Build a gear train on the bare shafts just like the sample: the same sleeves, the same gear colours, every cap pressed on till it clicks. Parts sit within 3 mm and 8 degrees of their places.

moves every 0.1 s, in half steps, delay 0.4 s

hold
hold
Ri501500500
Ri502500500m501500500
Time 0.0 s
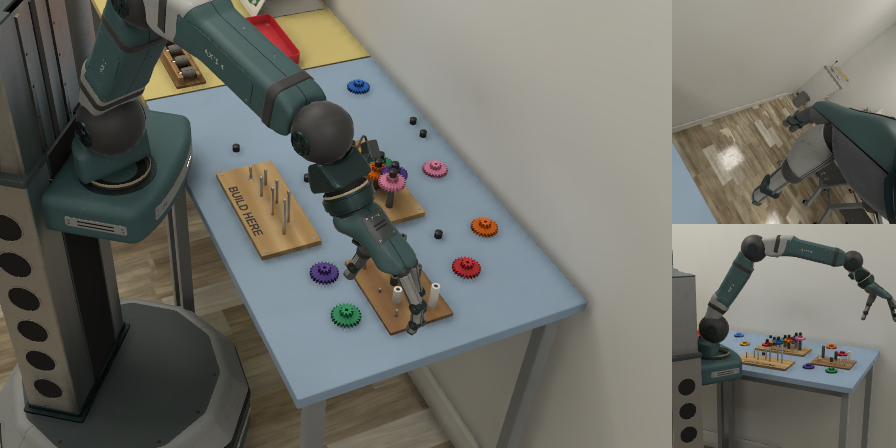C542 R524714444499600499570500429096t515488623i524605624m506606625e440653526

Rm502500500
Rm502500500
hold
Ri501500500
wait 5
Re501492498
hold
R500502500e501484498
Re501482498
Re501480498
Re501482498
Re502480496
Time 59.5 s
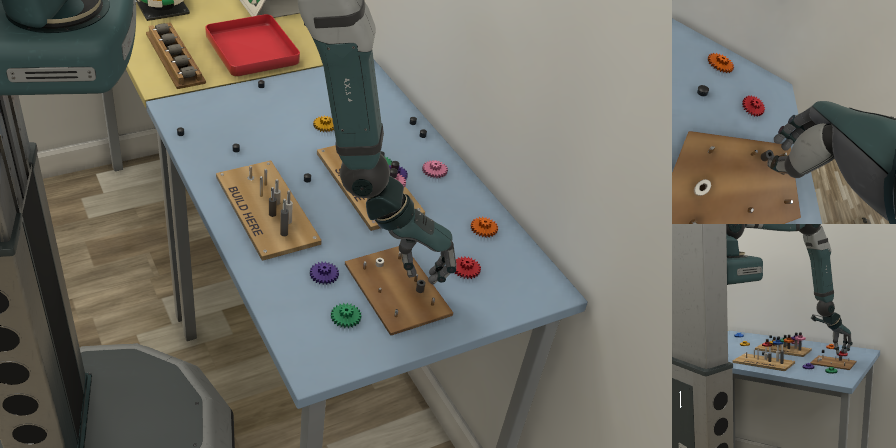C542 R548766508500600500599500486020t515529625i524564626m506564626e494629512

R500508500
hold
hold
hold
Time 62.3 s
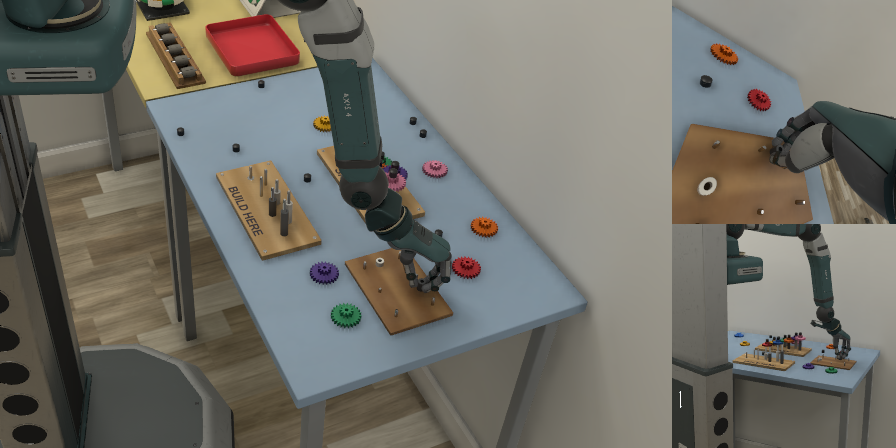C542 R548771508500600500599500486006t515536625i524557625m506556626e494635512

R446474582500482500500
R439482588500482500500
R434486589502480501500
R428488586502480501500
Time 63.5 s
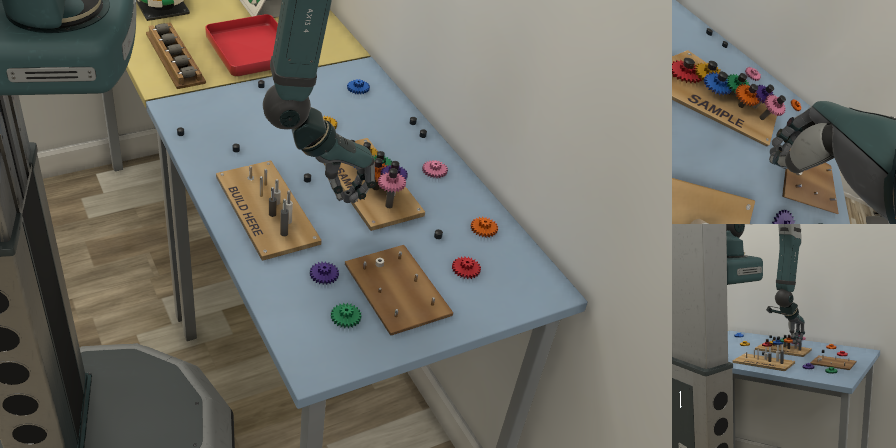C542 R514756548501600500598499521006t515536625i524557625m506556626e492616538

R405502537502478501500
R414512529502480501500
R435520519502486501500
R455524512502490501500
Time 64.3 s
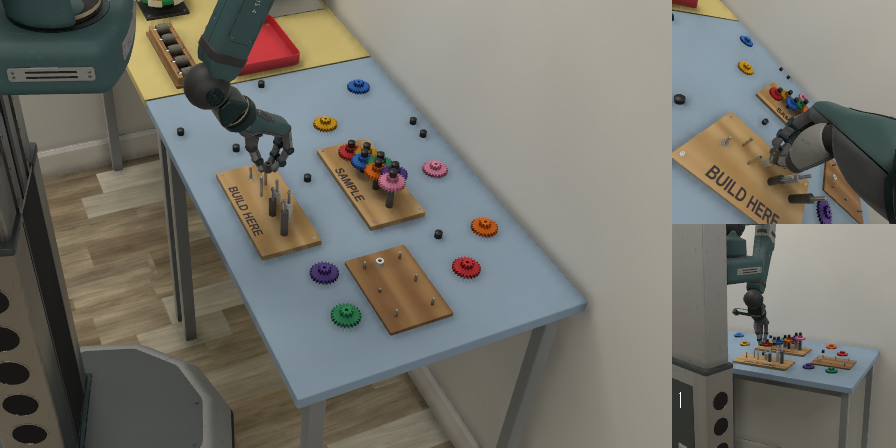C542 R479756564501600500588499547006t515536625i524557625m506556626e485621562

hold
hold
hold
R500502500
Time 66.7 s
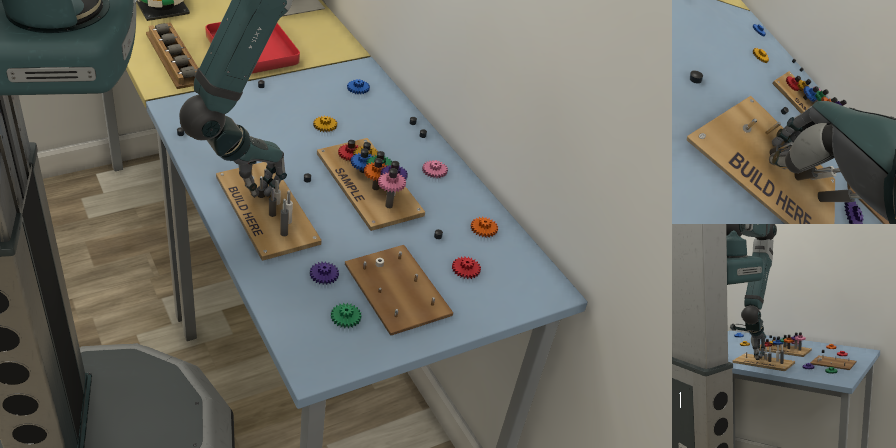C542 R477772565500600500588500548008t515535625i524558626m506556626e484638564

R516430495500504500500
R530430491500508500500t500501500
R551446482499512502500m500499500
R569466474499518502500
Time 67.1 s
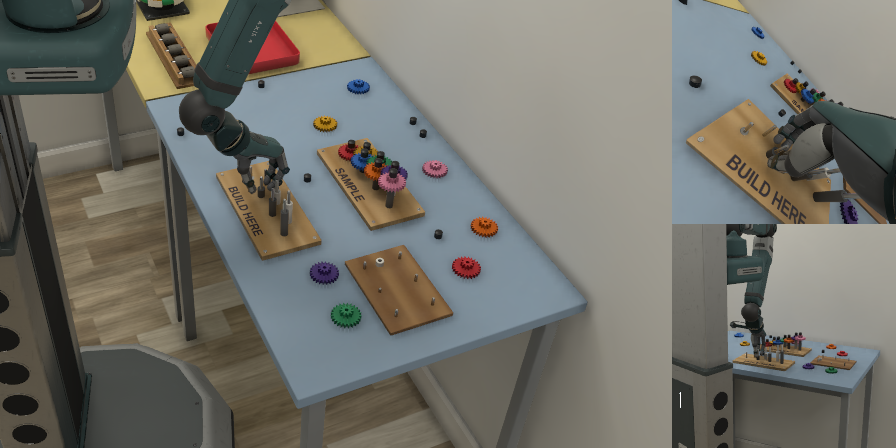C542 R477767565500600500588500548021t515529625i524565625m506564626e484634564

R586492462500522500500
R592510452500524500500
R592518443500524500500
R591520438498524499500
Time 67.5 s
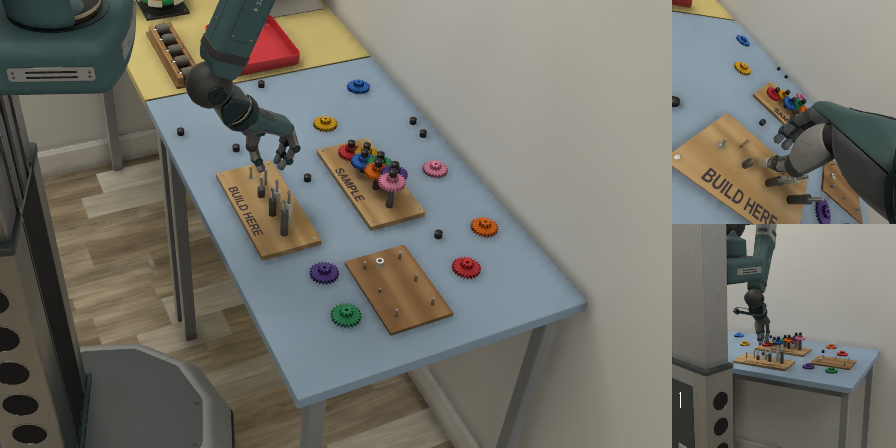C542 R483754563500600500590500543021t515529625i524564625m506565626e485618560

R586520433498522499500
R583520427498522499500
R577522421500524500500
R572522416500524500500
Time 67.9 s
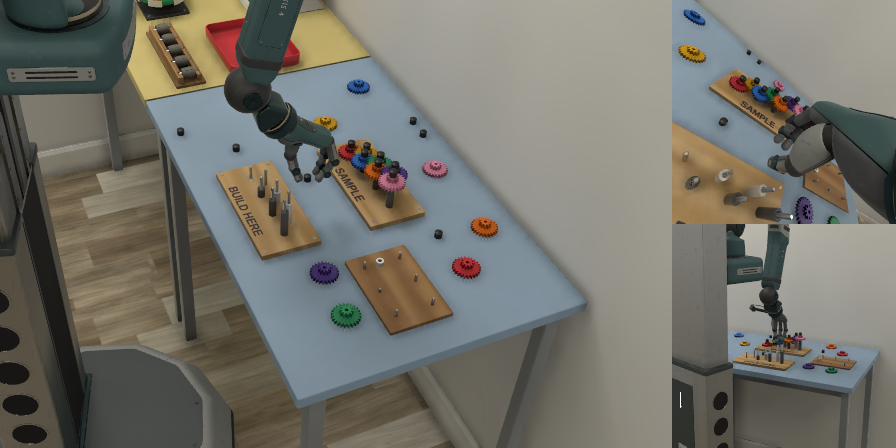C542 R501755554500600500596500528020t515529625i524564625m506564626e490615547

R565522417499520497500
R555522423499518497500
R541522440498514499500
R525520459500508500500
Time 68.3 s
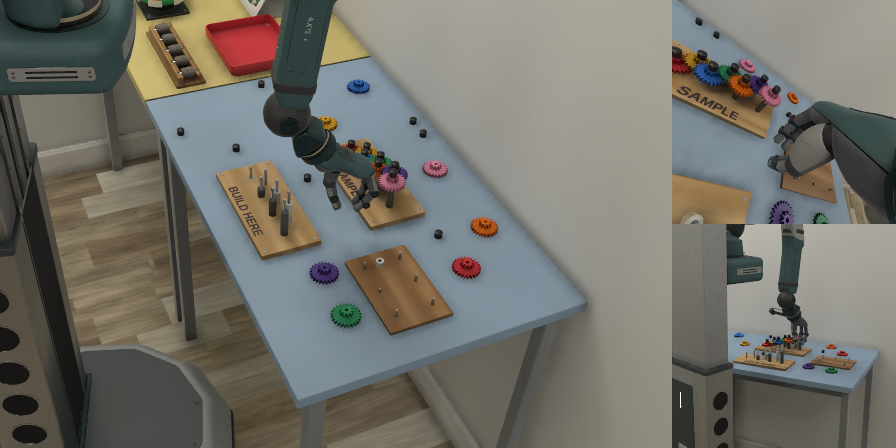C542 R518759540499600500599501512020t515529625i524564625m506564626e493618533

R512514477500504500500
R503510490
hold
hold
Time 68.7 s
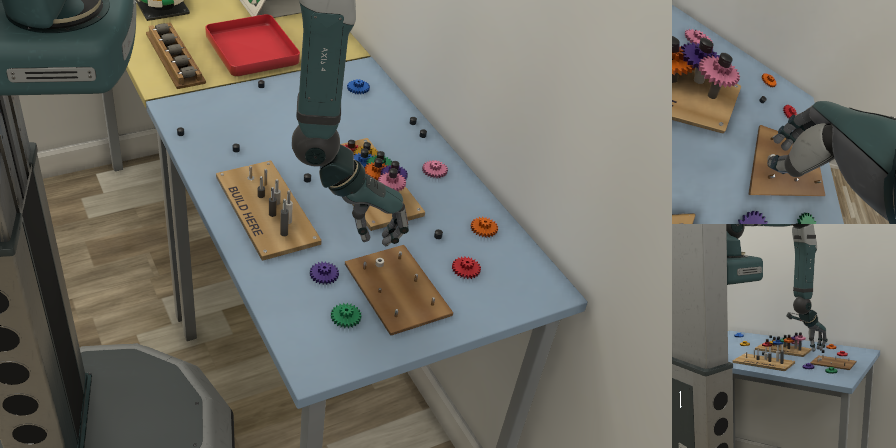C542 R530764526500600500600500499020t515529625i524564625m506564626e494623522

hold
hold
hold
R501512498
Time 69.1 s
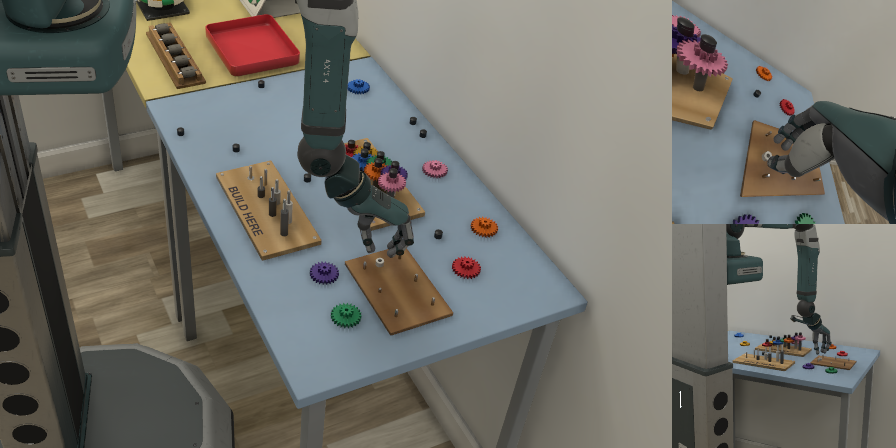C542 R532766523500600500600500497020t515529625i524564625m506564626e494626520

R501522498500500500500
R500530500
R500530500
R498526499
R500516500
R500508500
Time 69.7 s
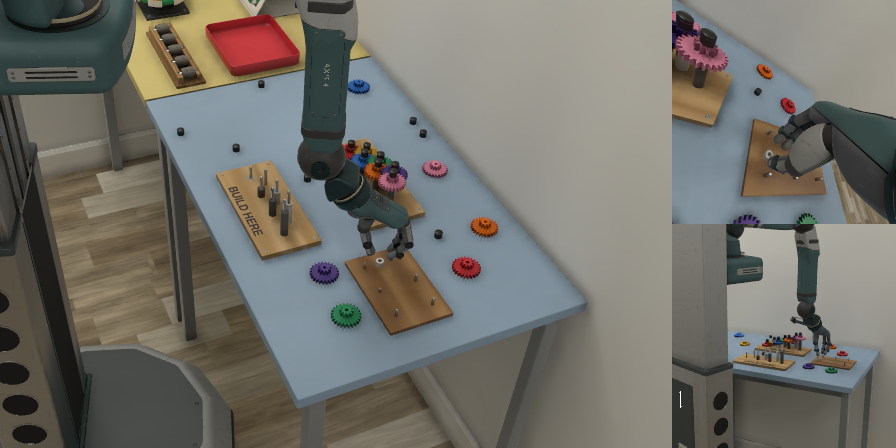C542 R532768523500600500600500496020t515529625i524564625m506564626e495628520

hold
Rt501500499
hold
Rt501506500i500495500m500495500
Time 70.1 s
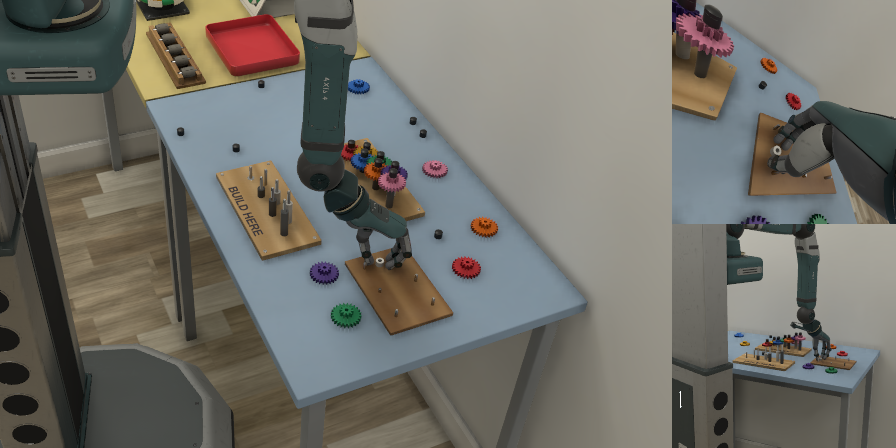C542 R532774522500600500600500496020t515529625i524564625m506564626e495633520

Rt500505500
Ri500495500m500495500
Rt500505500i500494500m500494500
Rt500505500i500494500m500494500
Rt500506500i500494500m500494500
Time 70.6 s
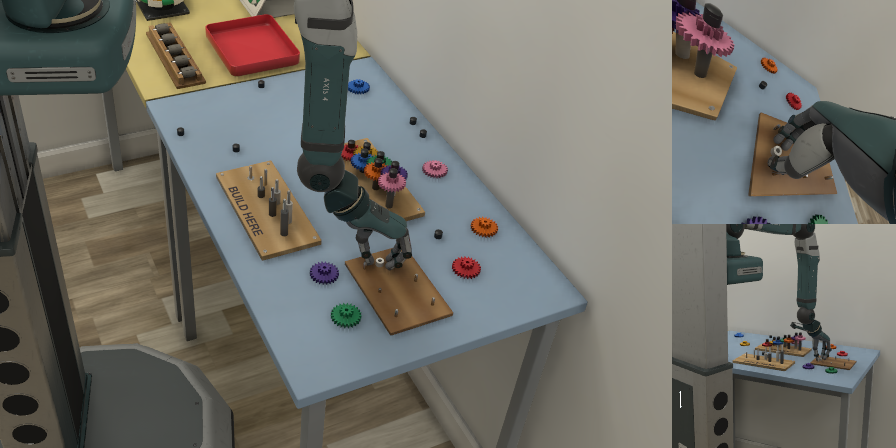C542 R532774523500600500600500497019t515530624i524564625m506563625e495633520

Rt500503499i499498499
Rt500507498i499497499m500498499
Rt500508497i499497498m500499498
hold
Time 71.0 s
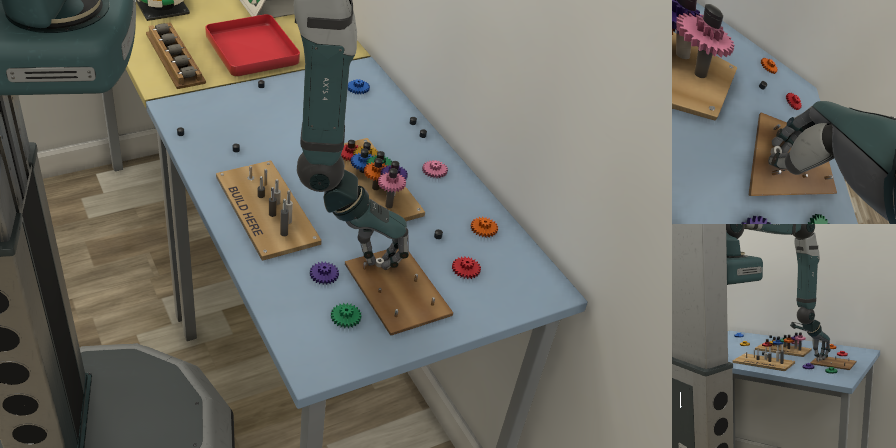C542 R532774523500600500600500496009t515533625i524557626m506556626e495633520

hold
Rt501507498m500497499
hold
hold
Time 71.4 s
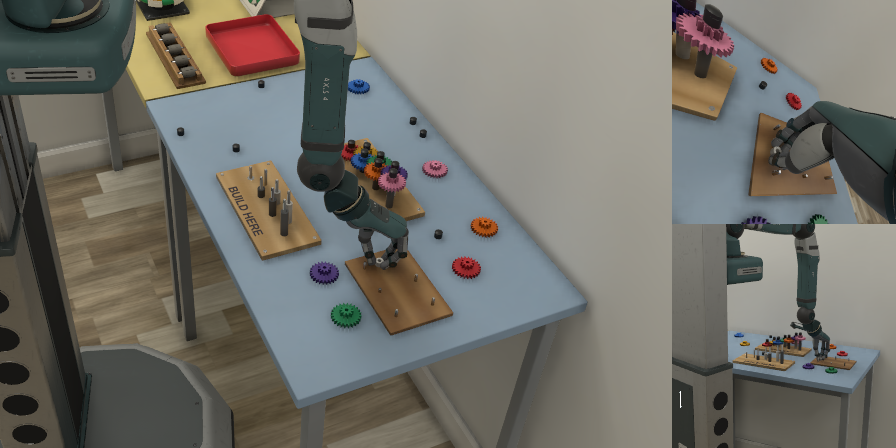C542 R532774523500600500600500496007t515534625i524556626m506554626e495633520

Rt501504499i499498499
Rm500498499
hold
hold
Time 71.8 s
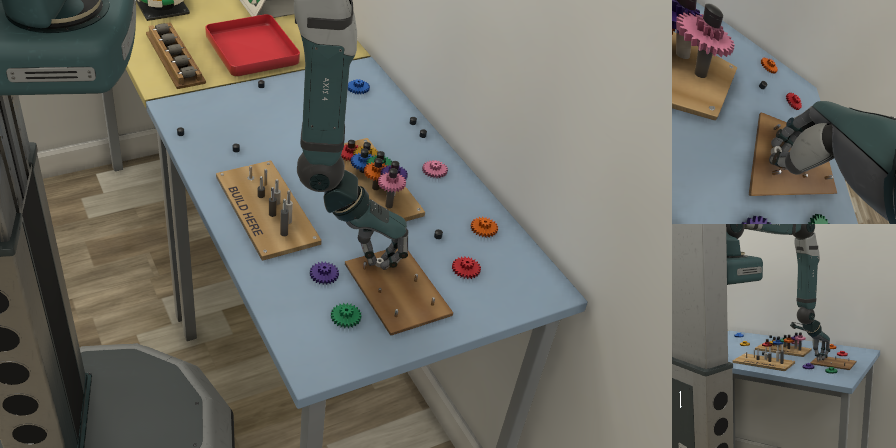C542 R532774523500600500600500496006t515535624i525556625m507555625e495633520

hold
Rt500503499
Rm500499499
hold
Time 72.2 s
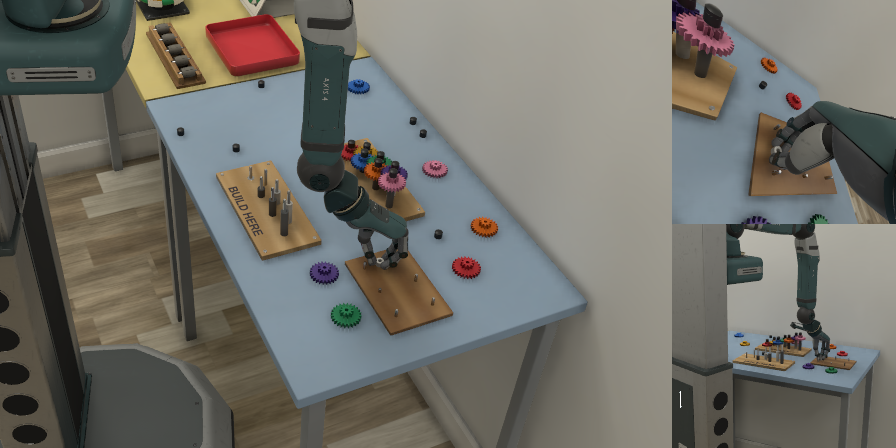C542 R532774523500600500600500496007t515534625i524556625m507555625e495633520

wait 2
R500494500t499503500
R499484502m500498500
R492472514501496498500t500503499
R483466532500492500500
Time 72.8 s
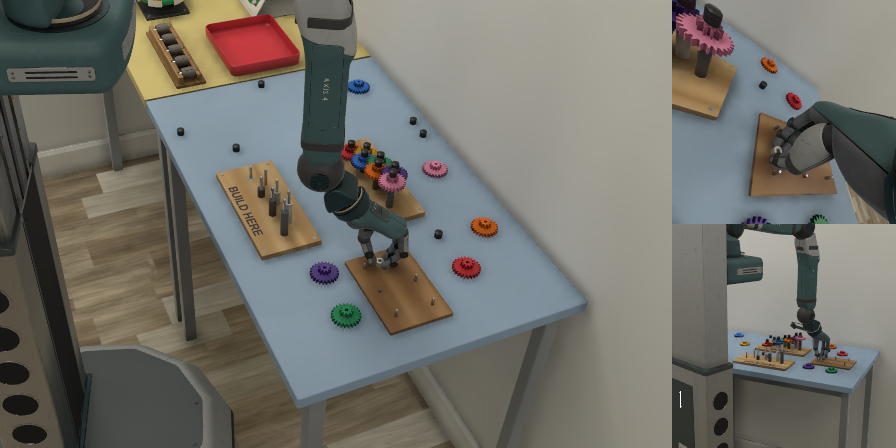C542 R532774523500600500600500496007t515534624i524556625m507555625e495633520

R471466555500486500500t502503499m499498499
R460474574500482500500
R447482585500478500500
R438486589500476500500m500498499
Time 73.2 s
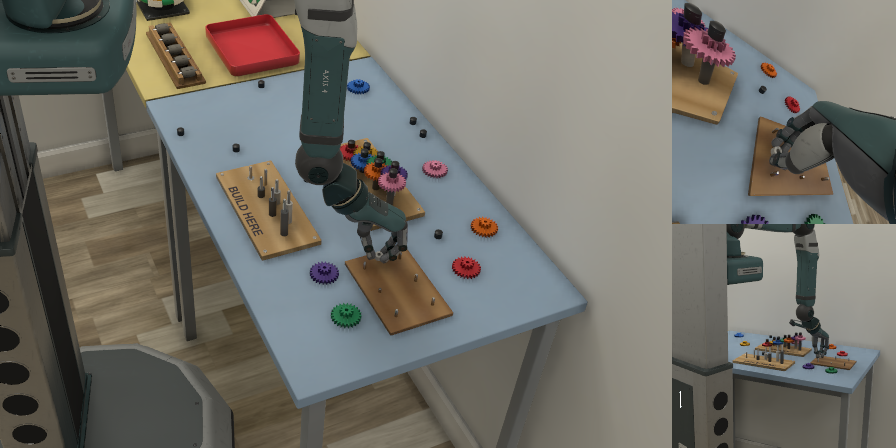C542 R531770524500600500600500498007t514534625i524556625m507555626e495630521

R430488592502476501500
R426490590502476501500
R420490584500474500500
R416490580500472500500
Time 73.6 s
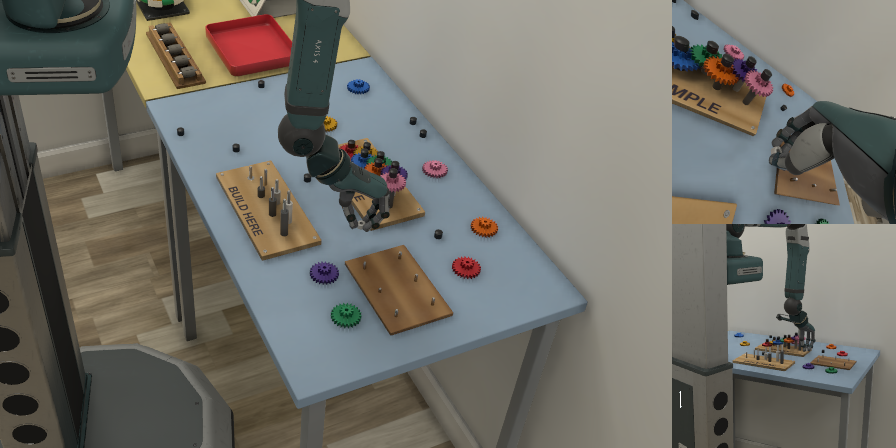C542 R522765539500600499599500512007t515534625i524556625m506555625e494624531

R413490573500472500500
R409490567502474501500
R407492559502474501500
R414496549502476501500
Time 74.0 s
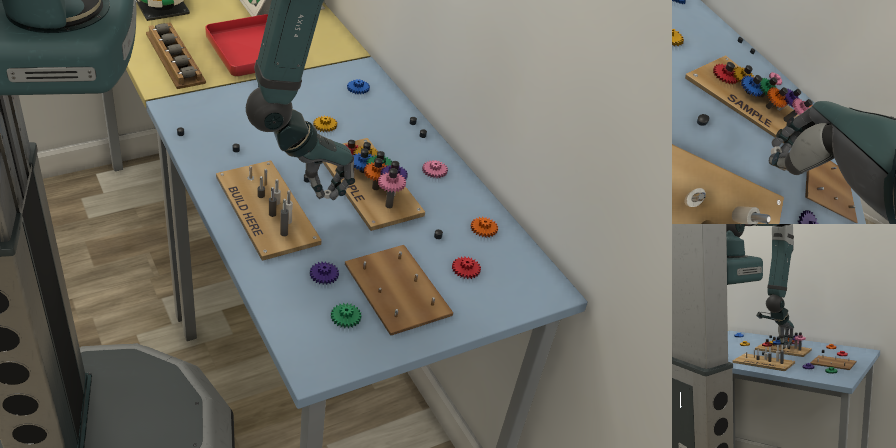C542 R506762556501600500595500530007t515533625i524556625m506555625e491622546

R430502537500480500500
R451506523500486500500
R473508513
R489508508501498503500
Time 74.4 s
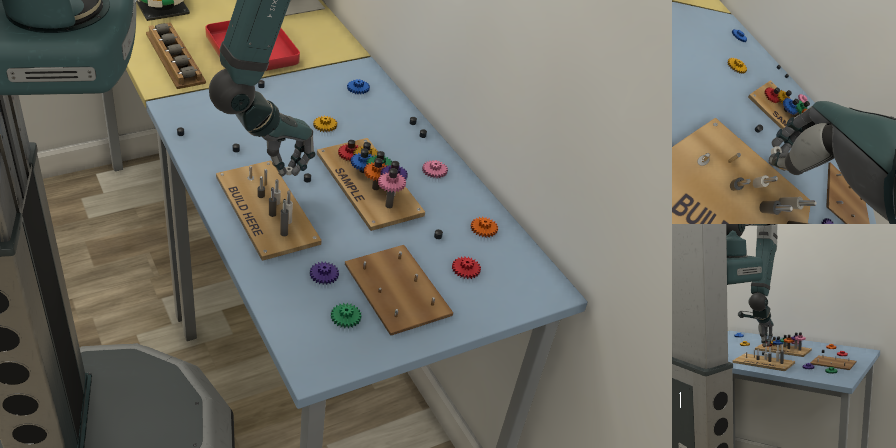C542 R487760569501600500588499547007t515533625i524556625m506555625e485622561

R498506504
hold
hold
hold
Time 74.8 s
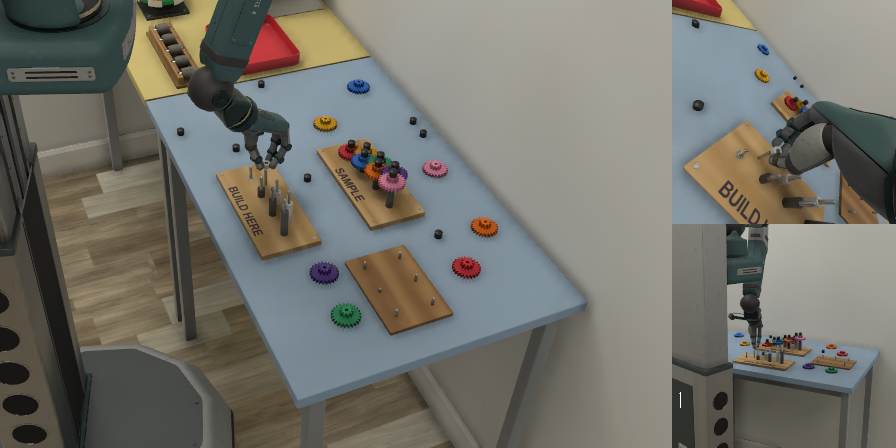C542 R479761573501600500584500555007t515533625i524556625m506555625e481625569

hold
R499502502
R499506502
R499508502
R500512500
R500520500
R500530500
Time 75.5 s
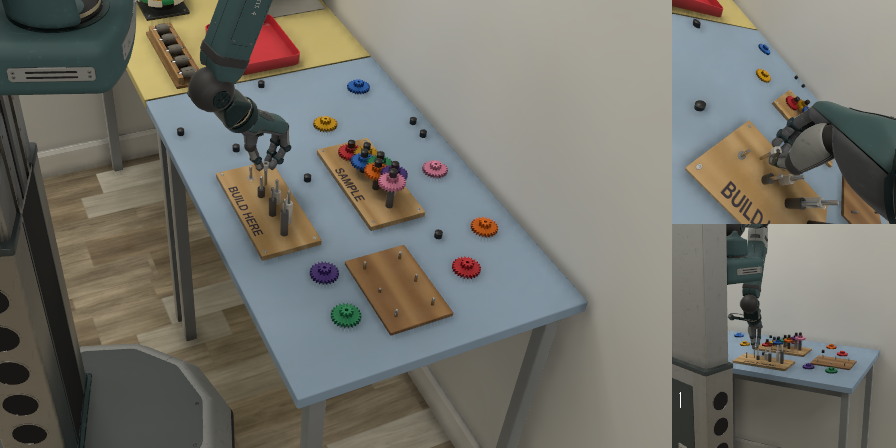C542 R479762573500600500584500555007t515533625i524556625m506555625e481626570

R500538500
R500540500
R500530500
R500516500
